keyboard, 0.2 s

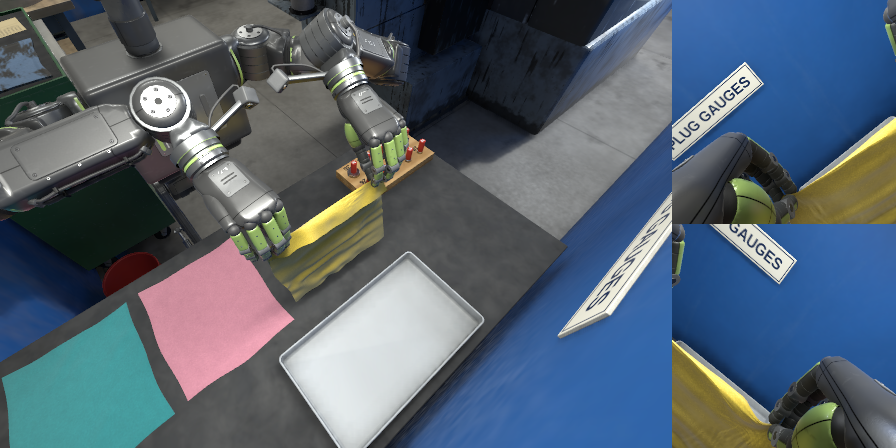R -90 403 242, 23 95 -21, 69 -31 -66, 0, tips 16 38 124, 21 51 125, 5 47 126, -12 47 122, -27 49 109. L 58 401 367, 17 95 -26, -53 31 79, 0, tips 16 -43 122, 20 -56 125, 4 -54 124, -13 -52 121, -28 -54 109. Base. Camera 705, -1 83 56, 100 1 0

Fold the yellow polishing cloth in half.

-
